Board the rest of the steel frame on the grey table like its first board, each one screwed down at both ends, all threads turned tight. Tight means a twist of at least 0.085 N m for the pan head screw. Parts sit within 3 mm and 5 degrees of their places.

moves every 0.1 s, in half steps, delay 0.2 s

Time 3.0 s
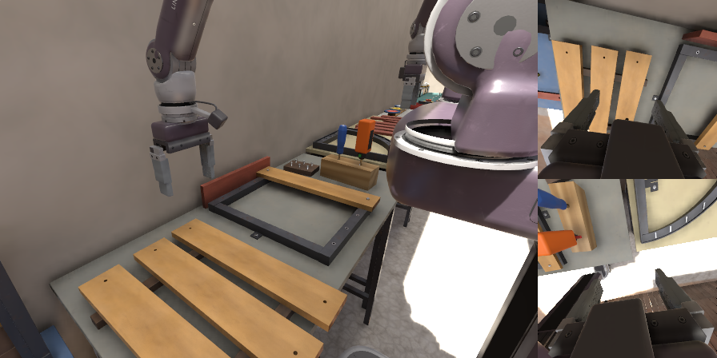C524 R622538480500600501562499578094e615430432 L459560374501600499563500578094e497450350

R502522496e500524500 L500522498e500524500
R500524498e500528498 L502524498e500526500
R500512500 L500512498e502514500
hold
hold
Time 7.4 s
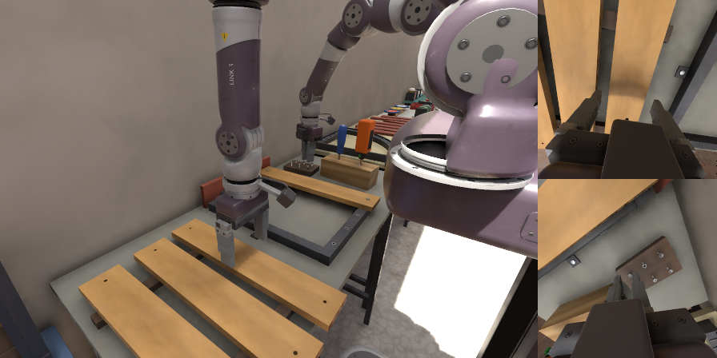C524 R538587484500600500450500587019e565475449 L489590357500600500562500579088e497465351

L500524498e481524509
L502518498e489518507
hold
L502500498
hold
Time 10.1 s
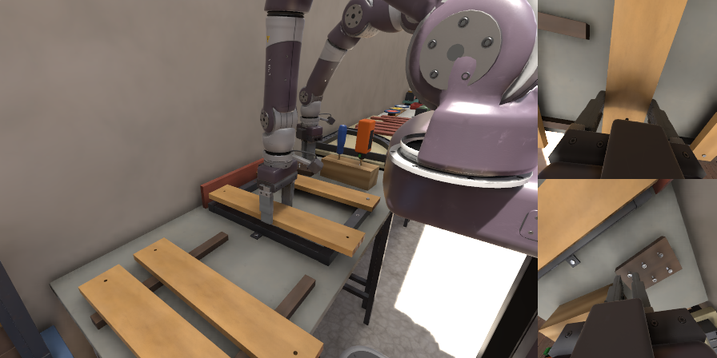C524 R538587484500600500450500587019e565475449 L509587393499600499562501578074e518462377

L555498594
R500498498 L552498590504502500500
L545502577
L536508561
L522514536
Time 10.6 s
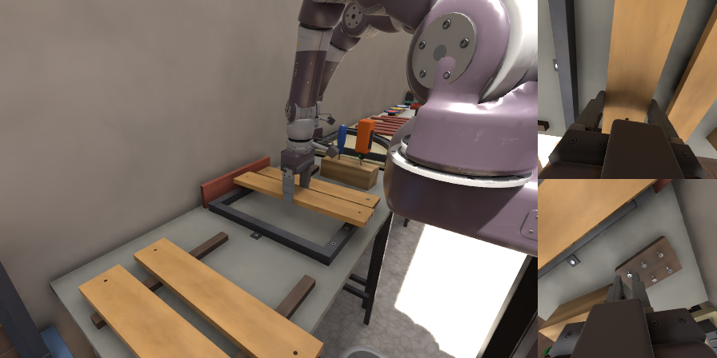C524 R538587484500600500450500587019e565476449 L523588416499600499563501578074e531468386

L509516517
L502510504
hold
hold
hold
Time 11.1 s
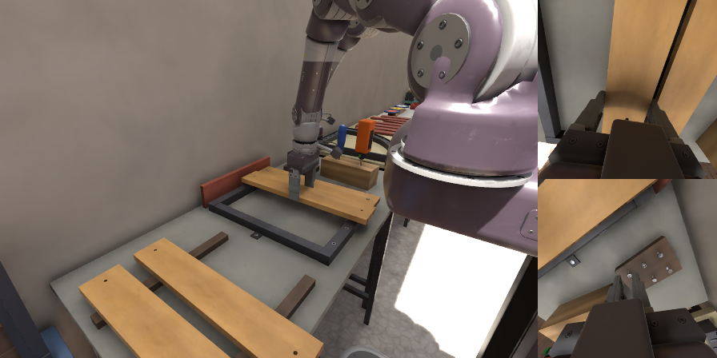C524 R538587484500600500450500587019e565476449 L525592421499600500563500578074e533472389

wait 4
L492502499
L486508501
L486512503
L490510505
L494506504
L496504502500502500510
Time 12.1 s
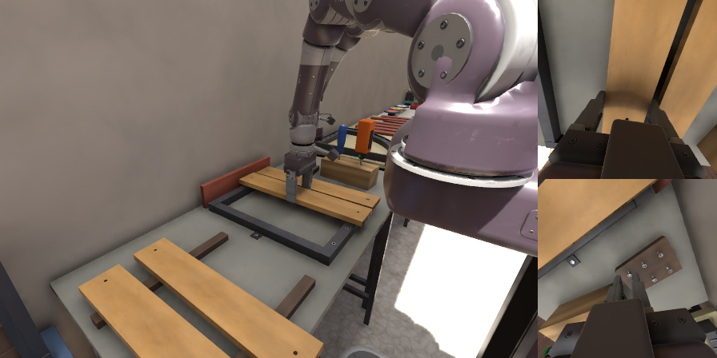C524 R538587484500600500450500587019e565476449 L523594422499600500563500578074e532475390

hold
hold
hold
L500498496502500498500
L502492498511500491500
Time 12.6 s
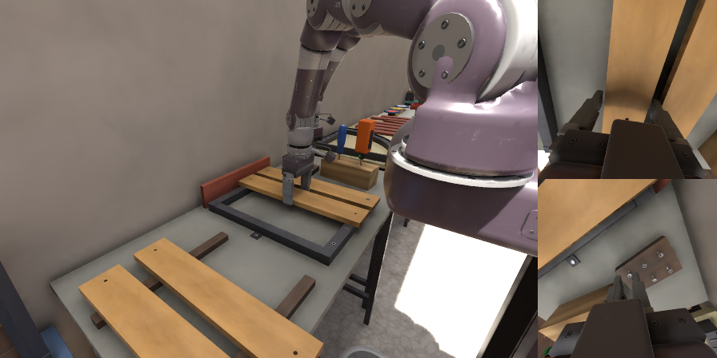C524 R538587484500600500450500587019e565476449 L522595423499600500563500577084e531477390

L502486498519500485500
L502482500523500482500
L502484502521500481500
L507488509515500489500
L513494515
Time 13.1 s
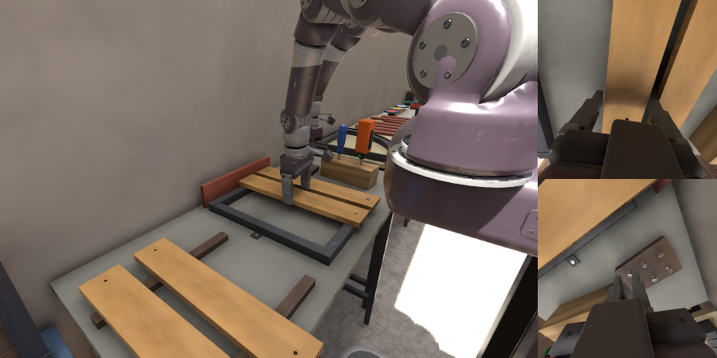C524 R538587484500600500450500587019e565476449 L523593424510599513562483576084e526473386

L515498517
L515498513
L511498511
L508498507
hold
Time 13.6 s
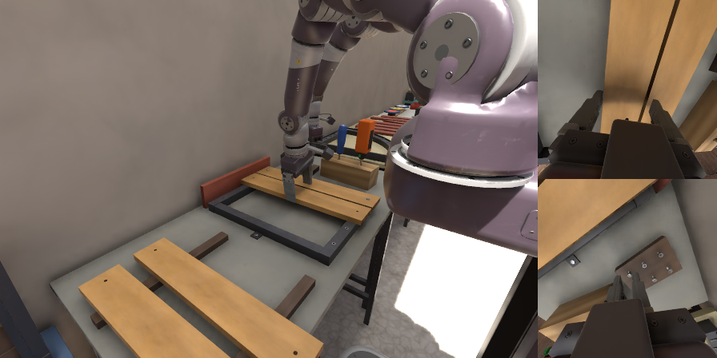C524 R538587484500600500450500587019e565476449 L525592427513598517562478576084e528473387

L502498500
hold
hold
L498490496
L496482494
L497480492496500504500
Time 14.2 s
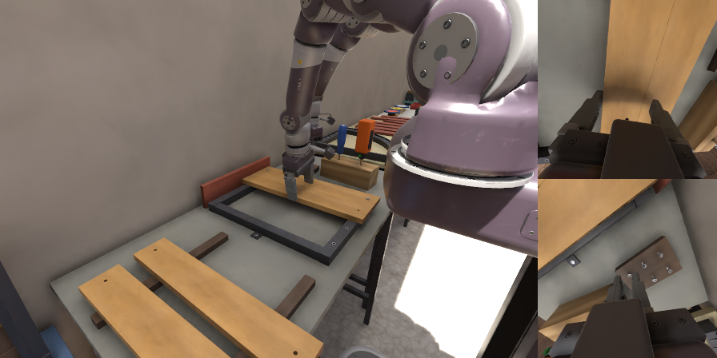C524 R538587484500600500450500587019e565476449 L526591428513598517562478576084e528473387

L497482492487500509500
L497484490479500515500
L489482479475500518504
L473480452481500515500
L455482423491500507500
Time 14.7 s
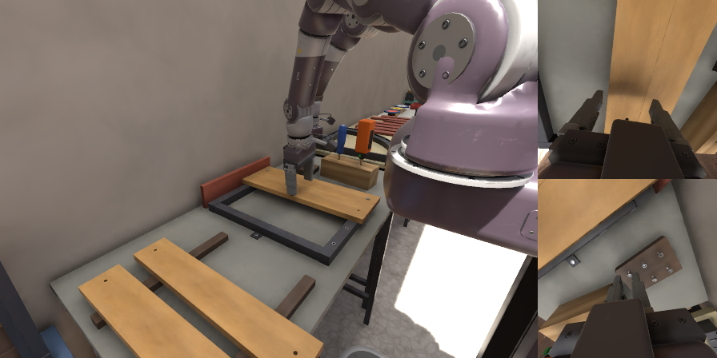C524 R538587484500600500450500587019e565476449 L524587426504600504563494577088e531469388

L447490404
L443496398498500502500
L443498396
L445498396
L445498396
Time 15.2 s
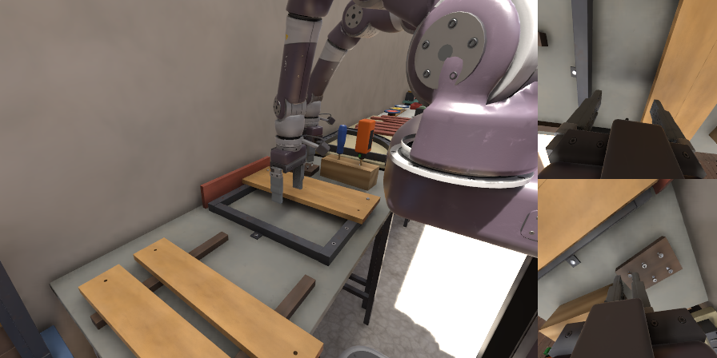C524 R538587484500600500450500587019e565476449 L511584403500600500563499577088e521462379

L443498396
L443498396
L443500396
L443500396
L443498396
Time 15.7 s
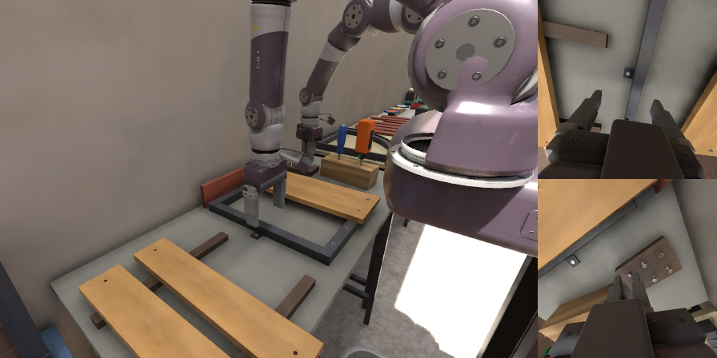C524 R538587484500600500450500587019e565476449 L496584377501600500563499577088e506458365

L445498394
L445500394
L445502396
L447504400500502500500
L454512414
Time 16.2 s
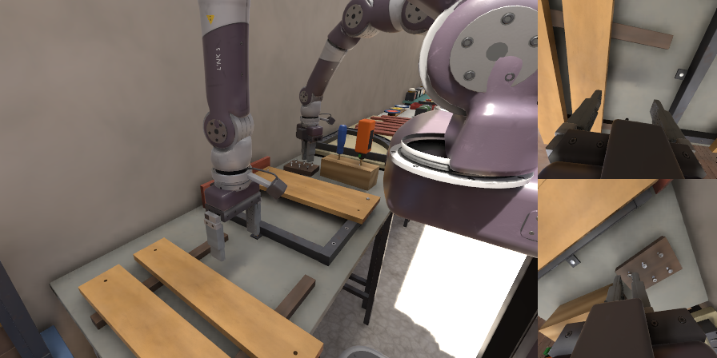C524 R538587484500600500450500587019e565476449 L482584351501600500563500577088e492458345

L465520433
L481526461
L493526483
L500516496
L502504498
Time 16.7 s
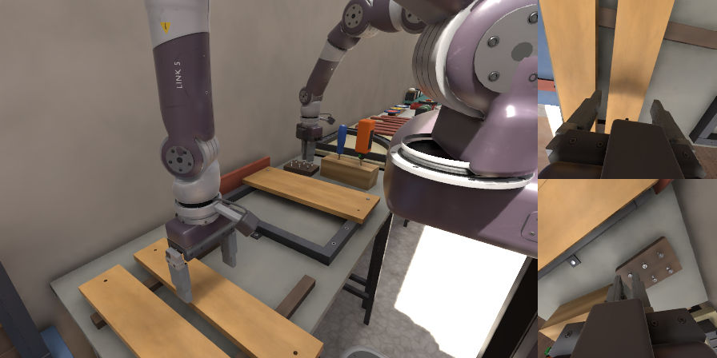C524 R538587484500600500450500587019e565476449 L474590337501600500564499577088e484463334

hold
hold
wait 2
L502500500
L504500500
hold
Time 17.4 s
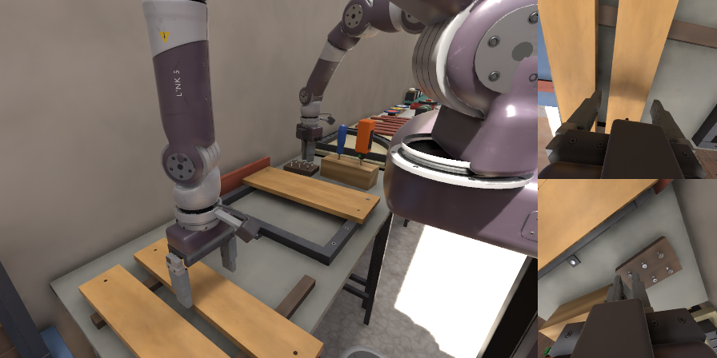C524 R538587484500600500450500587019e565476449 L474590337501600500564500577088e484464334

hold
hold
L502514500500498502500
L502528500
L502532500
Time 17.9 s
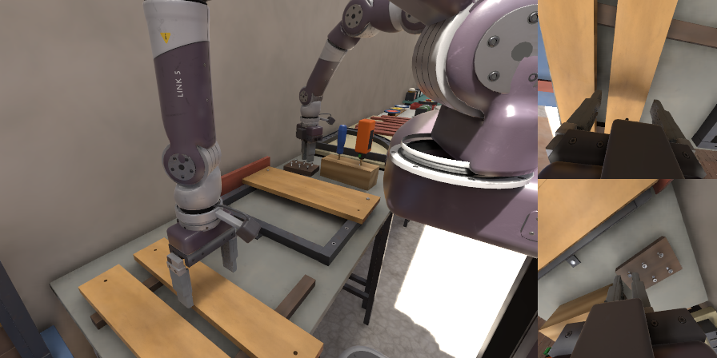C524 R538587484500600500450500587019e565476449 L474592337500600500564500577088e484465334

L502526500
L504514498
Le516508495
Le516504495
L500498500500500500460
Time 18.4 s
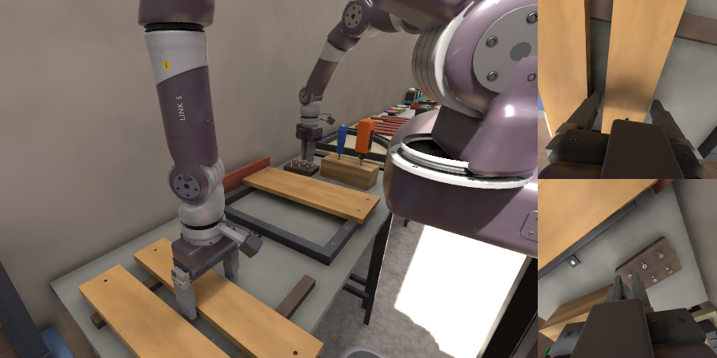C524 R538587484500600500450500587019e565476449 L474597337500600500563500577088e482470335

L500500500500500500460
L502500500500500500460
L502498498500500500490
L502498498500500500490e514502495
L502498498500500500490e514504497
